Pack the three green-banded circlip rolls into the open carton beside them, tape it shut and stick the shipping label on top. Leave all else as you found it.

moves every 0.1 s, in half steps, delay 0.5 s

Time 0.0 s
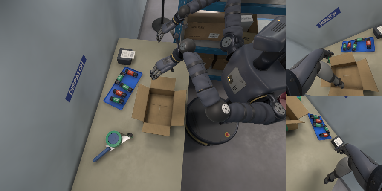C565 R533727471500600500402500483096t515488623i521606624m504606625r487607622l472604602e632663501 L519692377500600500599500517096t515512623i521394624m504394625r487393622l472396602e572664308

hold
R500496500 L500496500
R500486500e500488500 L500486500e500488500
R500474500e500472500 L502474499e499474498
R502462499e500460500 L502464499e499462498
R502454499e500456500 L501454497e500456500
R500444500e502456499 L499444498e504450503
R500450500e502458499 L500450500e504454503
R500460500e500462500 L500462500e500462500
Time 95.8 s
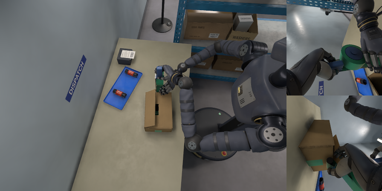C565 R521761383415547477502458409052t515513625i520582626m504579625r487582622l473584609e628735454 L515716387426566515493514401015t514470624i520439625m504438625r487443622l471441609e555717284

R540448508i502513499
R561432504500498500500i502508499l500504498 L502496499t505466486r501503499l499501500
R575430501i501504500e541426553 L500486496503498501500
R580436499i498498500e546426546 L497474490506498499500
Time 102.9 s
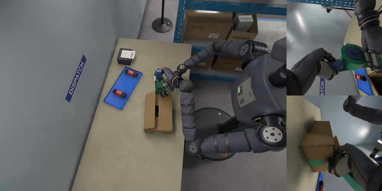C565 R520762380415547475504458409040t519525623i520583626m504578624r487584622l473586609e626734453 L514716382425564514496516401015t513470624i520440625m504438625r488443622l471441609e556719280

R502504499497500499500t501504500i502496499 L498502496
R502506499493500499500 L496508493l498501500
R502508499489500501500 L496512493
R500508500489500501500 L496512493
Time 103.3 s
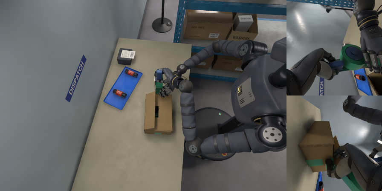C565 R520761379415547474504458409058t514509625i520582626m504581625r487582622l472585609e625734453 L514717383425565513496516401015t514470624i520439625m505438625r488443621l470442609e556719280

Ri501497501r500497500l499498500 Lt505466485l502499500
Rt501508500i500496501m500498500r500494500l498494500 Ll500498500
Rt501515499i500493500m500496499
Rt502521497i501489499m500495499 Ll499501500
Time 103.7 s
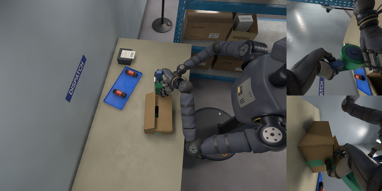C565 R520761379415546473504455411054t515512625i521582625m504581625r487582622l473584609e626736452 L514718382425564513496516401016t515470624i521439625m505438625r487444621l472442609e556720279

Rt501523496i501488499m500496499
R499502498t502534491i501481497m500494498 L500502496
R499502494t503537489i501479496m500494498 L499502494
R498504492t503540487i501475495m500492498r500498500l497494501 L499502494
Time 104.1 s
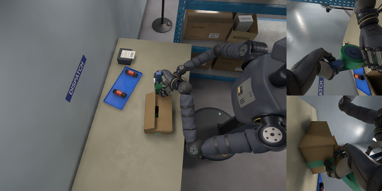C565 R520762379415544471504451413056t515510625i520582625m504581625r487579622l475582609e628739449 L513719381425564513496516401015t515469624i521438625m505438625r487443621l471441609e557721278

Rt503536489i502476496m500495500r500495500l497491501
Rt502530492i502479497m500498501l498491501
Rt501523495i502483498m500502502
Rt500516497i502487498m500504501
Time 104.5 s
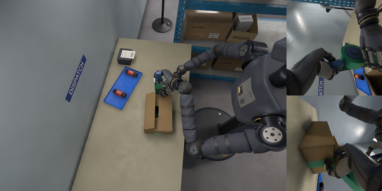C565 R520762379415544471504452412047t516516624i519581625m504574624r488577622l475582609e628739449 L513719381425564513496516401015t515469624i521438625m505438625r487443622l470442609e557720278

Rt500511498i502490499m500505501
R499502498t500510499i502491500m500504501l498494501
R506490499503502496500t500504500i501497500m500507501r500506500l497500501
R516474496507504496500t499493501i502507501m500515501r500513501l497509500
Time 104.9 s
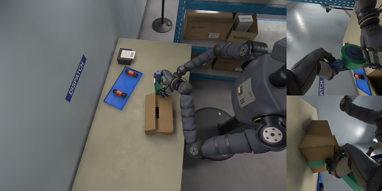C565 R520762378415544472505452412040t516519624i518580625m504567623r488573622l474581608e628739449 L513718380424564513496516401015t514469624i521438625m505438625r487443622l469441609e557720278

R529450494509504500500t498485500i502514500m500519501r500518500l496516498 Lt506467486l502501500
R543434491509504500500t497486499i502514499m500515500r500516500 L504500498
R559438492t498491499i502511499r500511499l500507498 L504482491505500502500
R565442491i501505499r500505499 L507466483510502502500m500512496l502500500
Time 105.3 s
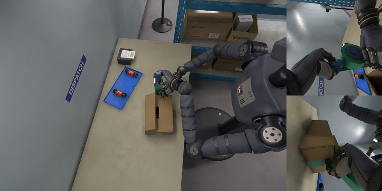C565 R520762378415544472505452412045t516516624i518580625m504573624r488572622l475579609e628740449 L513719380424564513496516401015t514469624i521438625m505438625r487443622l469441609e557720278

R567446490500500500500t500499500i501500500 L508460480510504502500
R562452490t500501500i500498500 L508458480510504502500
R548466493 L505458479512502501500l498501500
R531478495 L501460479511500499500
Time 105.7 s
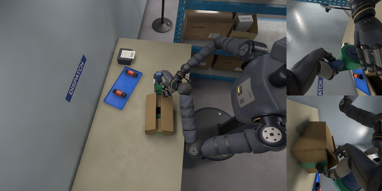C565 R526753377415547478501458409074t515502625i520592626m504592626r488590622l471594608e626727460 L513720380425565513496515401016t515469624i521438625m505438625r487444621l471442609e557721277

R517488498 L500464482511500499500
R508494498 L501468484509500500500m500511495l502499500
L502478490l500499500
L502488495504500500500
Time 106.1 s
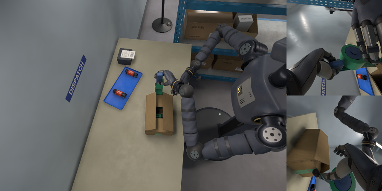C565 R540742375415547479500459409081t515499624i521595625m504594625r488595621l473596607e629711469 L514712377425563519494522403015t516469624i521439625m505438625r487444621l472442609e557719273

Ll501500500
hold
hold
hold
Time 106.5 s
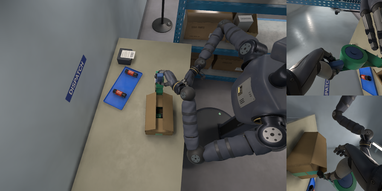C565 R545739375415547479500459409080t515499624i521594625m504594625r488595621l473596607e630707471 L514705373425562523494528404015t515469624i521439625m505438625r487444621l471442609e556718269

Ll499501500
hold
Ll501500500
L502498499
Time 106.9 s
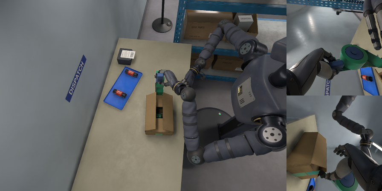C565 R545738375415547478500459409080t515499624i521594625m504594625r488595621l473596607e630707471 L514703372425561524494530405015t515469624i521439625m505438625r487444621l472441609e556718269

hold
Lr500502500l498501499
Rt501500500
Rt517510502i501508498m500504500r500501500
Rt544532496i502523492m500515499r499509499l499503499 Lr500499500
Rt555559479i504532486m500535494r498520496l495509496
Rt537576460i504533481m500545485r496538485l491519487 Lm500512495l501500500
Rt501572455i503522485m500536483r496534483l489524479 Lr500502499
Rt483546470m500522483r497525482l492517484
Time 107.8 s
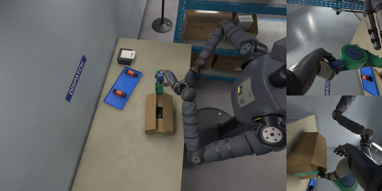C565 R545739375415547478500459409080t515500624i521594625m504594625r488595621l473596607e630707471 L514703372425561524494530405015t515469624i521439625m505438625r487444622l471442609e556718269

Rt482521487i501507493l496508491
Rt489508496i501505494m501506494r499506494l498503496
R502500499i501504495e504506498
R502500490496506497500m500501499r500502499e495510496
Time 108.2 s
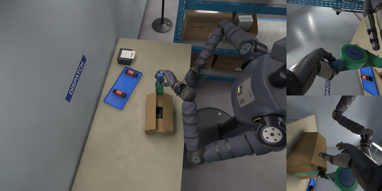C565 R545739375415547478500459409058t576556605i525628611m504630620r485618616l468605602e630707471 L514704372425561524494530405015t515469624i521439625m505438625r487442622l470442609e556718269

R501502479490512494500i500501499e482514491 Lt504467486l502501500
R497504468486518489500e469526484
R497508459482522487500
R498510454481526485500r500500499
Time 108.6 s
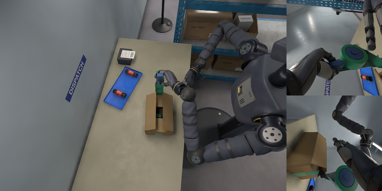C565 R545739375415547478500459409030t559602575i527641599m504652603r482643599l461619590e630707471 L514704372425561524494530405015t515469624i521439625m505438625r487443622l471442609e556718269

R498508454480526483500
R498508454480526483500r500500499
R498510454478526484500 L502498499
R498508454478528484500r500500501
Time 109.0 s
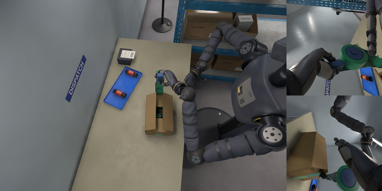C565 R545739371415550482491453412029t556604574i527644597m504653602r482645597l461619590e627711469 L514703372425561524494530405016t515469624i521439625m505438625r487443622l472442609e557718269

R497508454478528484500
R497508454481526485500
R497508454481526485500e492566416
R497508454479526486500r500500499
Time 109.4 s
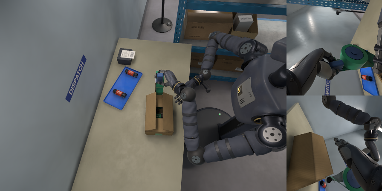C565 R544742361419558490468443424029t556604574i527643597m504653602r482645597l461619590e619724460 L514703372425561524494530405016t515469624i521439625m505438625r487443622l472442609e557718269

R497508454478528484500
R498506456480528483500r500500499
R498508456481526485500
R497508454479526486500
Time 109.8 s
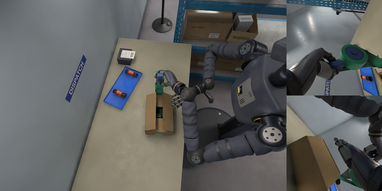C565 R543744351426567496447437443029t556604574i527643597m504653602r482645598l461619590e614739444 L514704372425561524494530405016t515469624i521439625m505438625r487443622l472442609e557718269

R495510455479526486500
R482516457482524487500
R465520459484520490500l500503497
R445528468489512497500 Lr501502499l500501500
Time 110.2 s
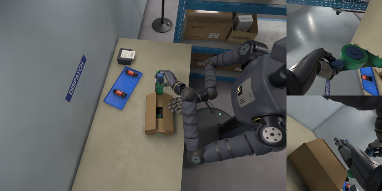C565 R543746342434575499429438466029t556604574i527643597m504653602r482645597l461619590e614751424 L514704372425561524494530405016t515469624i521439625m505438625r487443622l472442609e557718269

R430534478496504505500l500500499
R422536484499500507500l500500499
R427534486501498506500l499502497
R456524489502498495500
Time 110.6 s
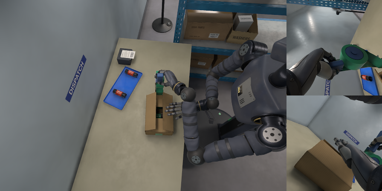C565 R541749332442582499419443490029t556604574i527643597m504653602r482645597l461619590e614757405 L514704372425561524494530405016t515469624i521439625m505438625r487443622l472442609e557718269

R488514495501500479500
R511504499499500471500
R520504499500500470500
R515520499501500481500
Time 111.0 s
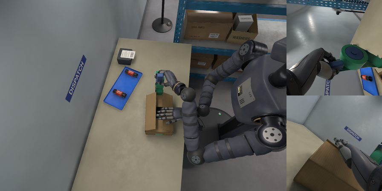C565 R527757326442582499418442498029t556604574i527643597m504653602r482645597l461620588e609756397 L514704372425561524494530405016t515469624i521439625m505438625r487443621l471442609e557718269

R506538499500498491500
R501554502501498497500
R499566503l501499502
R496564502504498498500i500498502
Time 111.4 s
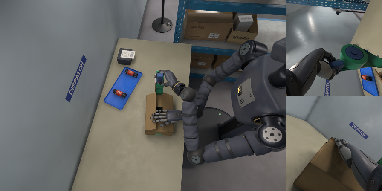C565 R522761325453588499412453498029t556604574i527643597m504653602r482645597l460623585e605754394 L514704372425561524494530405016t515469624i521439625m505438625r487443621l471442609e557718269

R495548503t504497503i500498502r500499502
R497536504501498497500r500499502l501497504
R499524503t503497502r500498503l500496504
Rt504497502i500498502m500499502l500496504
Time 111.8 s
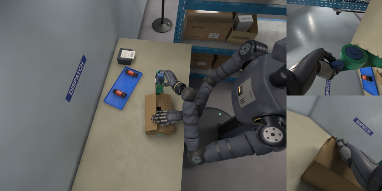C565 R524765324459591498409459498027t552607572i527645595m504653602r482645596l460624583e606754393 L515703372425561524494530405016t515469624i521439625m505438625r487443621l471442609e557718269

Rt503498501i499498503 Lm499513494r500503499l501500500
Rl499499500
Rm501498502l499500499
R501512502m501497503 Lm501512495r500501500
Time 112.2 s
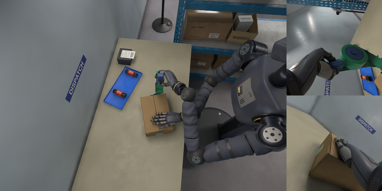C565 R523774325458591499409458497029t555604574i527644596m504654601r482646596l461624585e608755394 L514704372425561524494530405016t515469624i521439625m505438625r487443621l471442609e557718269

R505512509i500498502m501498502r500499501l500499501 L494498501502494499500
R510512515t502499500 L486498503502488499500
R513512520m500498502 L479498504504484500500r501500500l499501500
R514512522r499498502 L478498505505480502500
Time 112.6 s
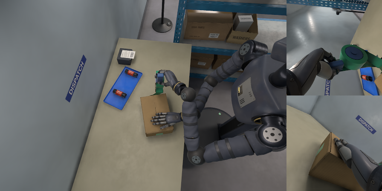C565 R523775325458591499409458497031t556603575i527644597m504655601r482645597l461622586e608755394 L515704372425561524494530405015t515469624i521439625m503439625r487444621l472442609e557718269

R512510523i498498503m499497503 L480498506504482500500
R511510521t503499500 L484498504504486500500r500502499l500499500
R507512514l499499502
Rt501500500i498496504m499497504r498498503 L498496501
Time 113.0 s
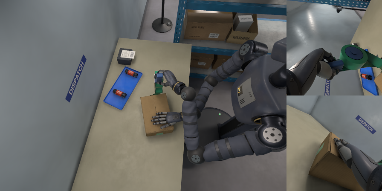C565 R524775326458591499409458496031t557603575i528644596m505654601r483646597l460622585e609756396 L513703372424562521498530405015t515469624i521439625m503438625r487444622l472442609e556719270

Rl499499501 Ll502500500
Rt499500501i498496503l499500500 L500498500
Ri498497502m499496504 Ll500501500
R503512505500502496500t500500501r499498502
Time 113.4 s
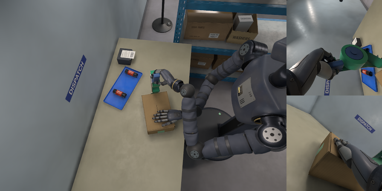C565 R526775330458591499409458496031t557603574i527644596m505654601r483645597l460622585e611756399 L508704373422561513510533406015t515469624i521439625m503438625r488443622l470442609e557721275

Rt501499500i498498502m499496504
Rt502499500i499499502r499498501 L498500501
Rt499500501r499499500
Rt500500501i499498503m499496505r499497502l500499500
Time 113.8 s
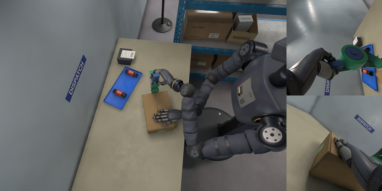C565 R527775330458591499410458496030t557603574i527644596m505654601r482645597l460623585e611756400 L508703373422561512511533406015t515470624i521439625m503438625r487443622l472441609e557721276

Ri499497504
Rr499498502
Rt500500501m499495505r499499501 L502504495
Rt499500501l500501500 L503514485l499500500
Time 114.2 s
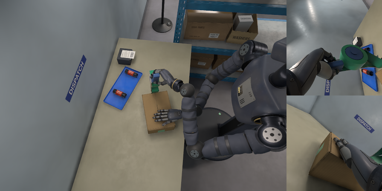C565 R527775330458591499410458496030t557603574i527644596m505654601r482645597l460623585e611756400 L508704373422561512511533406015t515470624i521439625m503438625r487443622l471442609e557721276

Rt499500501 L501522481m501512494l502500500
Rt497500501l501499501 L501524488l500499500
R504502503m499495505 L502520487499498498500
R509486504501502493500t500499500i499497503l501500500 L503510476496500497500r500501500l499501500
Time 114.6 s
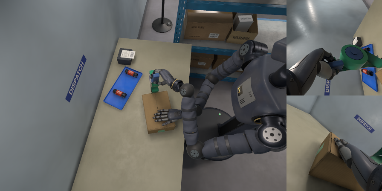C565 R527775330458591499410458496030t557604574i527644596m504654601r482645597l460623584e611756400 L508704373422561512511533406015t515470624i521439625m503438625r487443622l471442609e557721276

R524472508501500488500t501500500m499495505r500498503 L506502463495500496500l502501500
R545464513500498487500t501500499i500499501r501500501 L507500453495500496500
R564466519500496487500i501502498m500502499r501501500l499499501 L508502451494502497500t502467486m501511496r501501499
R577474523502494486500i501502497m501504497 L507502449
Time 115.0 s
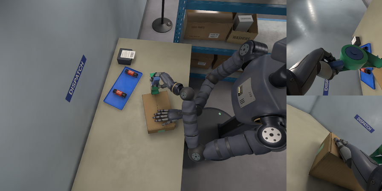C565 R527775330457591499410457496030t556604574i526644597m504654601r482645596l460623585e612756400 L508708370421561512511533406015t515470624i521439625m503438625r487443622l472441609e559723272

R581484526502494486500m501504496 L508500446
R578492525502494486500i500501499 L507502444t503467486r500503499
R561506518502496487500 L507502444
R535522511502498490500 L507500444
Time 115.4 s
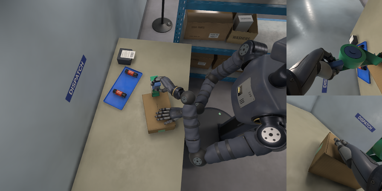C565 R532770332464593499407464496026t556604575i526641600m503649606r482644598l461624584e612756401 L509709363423563510512530405015t516470624i520439625m503439624r487444622l472442609e560723266

R513526504501500493500 L507500440t502466486r500501500
R503514501500500496500 L508500433
L510500429r500499500
L511500426
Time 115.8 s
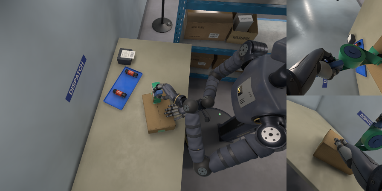C565 R550766337474596498404474491029t555604574i527643597m504653602r482645598l460623585e620758407 L511709351423563510511529405015t516470624i520439625m504439624r488445621l473442609e563722254

R500502500m500498502 L510500425
L509500423t501466485r500502499
L510500425
L509500426
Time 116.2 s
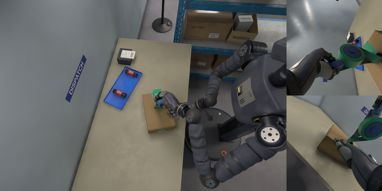C565 R555770339479598498403479490030t555604574i527643597m504655601r482645598l460623585e623758409 L513709338423563510511528405015t516470624i520439625m504440624r488446621l473442609e569720241

Rm501498503 L509500430
L507500440
Rm501497503 L505502453504498500500
Rm501498502 L503506467510498502500
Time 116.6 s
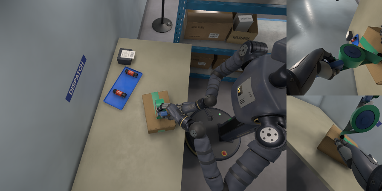C565 R555770339479598498403478490030t555604574i527643597m504654601r482645598l460623585e623758409 L515709321423563510511528405015t516470624i520439625m504439624r488445621l473442609e580715225

Rm500497503 L503506471520500503500t504466485i500519492r501505498l498501499
L504508464531498507500
L507510461533498508500
Rm501497504 L508508469528500506500t505465485i497516493
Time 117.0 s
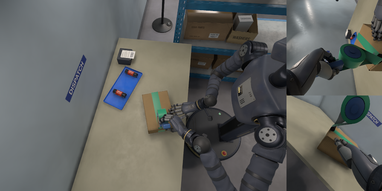C565 R555770339478598498403478490030t555604574i527643597m504654601r482645598l460623585e623758409 L517709306423563510511528405015t515470624i520439625m504439625r487445621l473442609e594705211

Rm501497504 L507506474525500505500
L506506472527500504500
L506508463529496503500t506465485i499517492l501501500
L506508456530492500500
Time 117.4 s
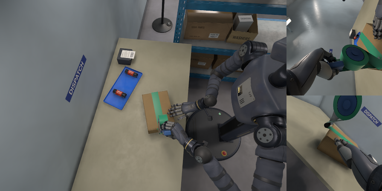C565 R555770339478598498403478490030t555604574i527643597m504654601r482645598l460623585e623758409 L518711298422559518512542410016t513471624i523441624m504439625r488444621l471442609e606698205

Rm500497503 L507510449526488498500
L507514449521488496500e554532508
L507522453514492497500e541516506
Rm501496504 L507526465509498500500
